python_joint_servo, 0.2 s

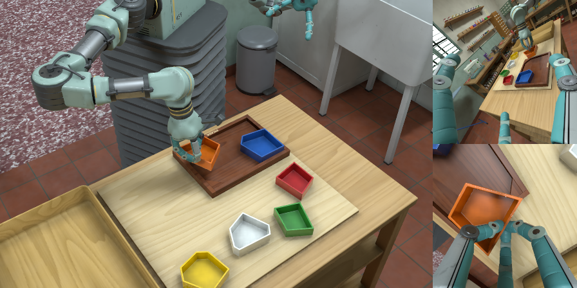R joints 75 87 -77 125 -126 96 -77, 372 -428 112, 17 2 -99, -7 -100 -4, 0, tips 0 -10 146, 6 4 145, -5 5 146. L joints 34 38 -12 118 -89 75 -153, 439 92 296, 11 -99 -7, -99 -10 -11, 142, tips 0 82 147, 71 -41 147, -71 -41 147. Torso joints 395. Base. Camera 858 -1210 1038, -34 64 -69, 88 47 0
right.servo_j([1.311, 1.511, -1.346, 2.176, -2.201, 1.680, -1.336])
right.gripper.move(0.000)
right.move_thumb(0.000, -0.010, 0.146)
right.move_index(0.006, 0.004, 0.145)
right.move_middle(-0.005, 0.005, 0.146)
left.servo_j([0.589, 0.657, -0.214, 2.065, -1.547, 1.305, -2.673])
left.gripper.move(0.142)
left.move_thumb(0.000, 0.082, 0.147)
left.move_index(0.071, -0.041, 0.147)
left.move_middle(-0.071, -0.041, 0.147)
torso.move(0.395)
base.move(0.000, 0.000, 0.000)

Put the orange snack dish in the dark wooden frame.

right.servo_j([1.387, 1.383, -1.412, 2.061, -2.138, 1.661, -1.717])
right.gripper.move(0.031)
right.move_thumb(0.000, 0.016, 0.129)
right.move_index(-0.023, -0.013, 0.119)
right.move_middle(0.024, -0.015, 0.118)
left.servo_j([0.589, 0.657, -0.213, 2.066, -1.546, 1.305, -2.672])
